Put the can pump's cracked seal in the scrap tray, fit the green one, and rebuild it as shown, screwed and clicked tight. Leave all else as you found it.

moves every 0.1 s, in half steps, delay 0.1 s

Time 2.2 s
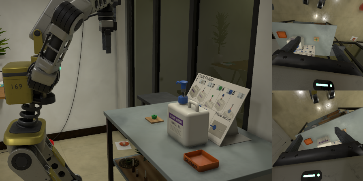C515 R471538565500600500479500598110e447502500 L473511634500600500479500598110e411491649

R500500498 B500500459
L502500498 B500500450
B500500441
R500500498 B500500434
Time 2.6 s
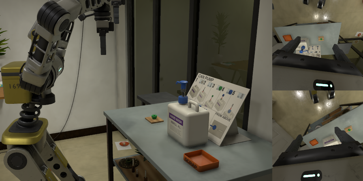C515 R468538554500600500492500600110e437502493 L480511621500600500492500600110e419491646

B500500429
B500500425
B500500423
B500500422
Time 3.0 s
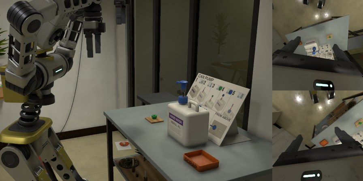C515 R461538536500600500515500599110e417502485 L486511600500600500514500599110e433491637

B500500423
B500500426
B500500430
B500500436
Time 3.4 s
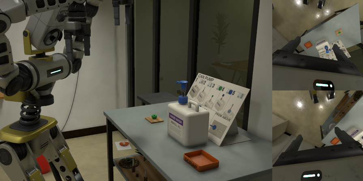C515 R448538521500600500537500593110e394502480 L488511577500600500537500593110e445491625

B500500444
B500500452
B500500461
B500500472
